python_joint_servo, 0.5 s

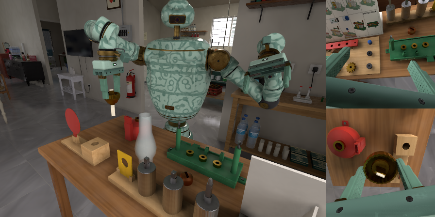R joints 123 16 -109 77 -97 101 -69, 556 -78 1033, 0 1 -100, 100 6 0, 58. L joints 7 51 54 142 120 -129 -145, 384 426 1084, 76 -5 -64, -36 -86 -36, 110. Torso joints 269. Base. Camera 1016 337 1196, -86 -38 -35, -41 91 2
right.servo_j([2.155, 0.285, -1.897, 1.345, -1.690, 1.761, -1.199])
right.gripper.move(0.058)
left.servo_j([0.123, 0.888, 0.936, 2.486, 2.102, -2.250, -2.534])
left.gripper.move(0.110)
torso.move(0.269)
base.move(0.000, 0.000, 0.000)

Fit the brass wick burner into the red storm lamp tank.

right.servo_j([2.205, 0.362, -1.855, 1.680, -1.671, 1.696, -1.875])
right.gripper.move(0.048)
base.move(0.000, 0.000, 0.001)
